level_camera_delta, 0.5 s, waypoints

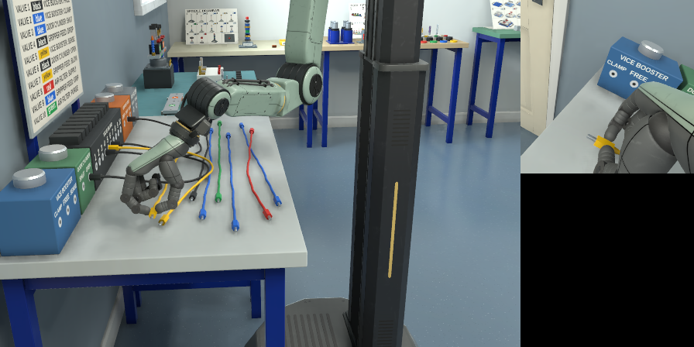R -224 465 1025, 2 97 -26, -100 0 -9, 1, tips 23 41 128, 25 68 131, 8 53 77, -13 50 69. Base. Camera 1357, 0 35 94, 100 1 0

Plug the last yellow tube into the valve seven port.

R514487552500516497500t501510495i502490494m500500500r499501500 B500500500
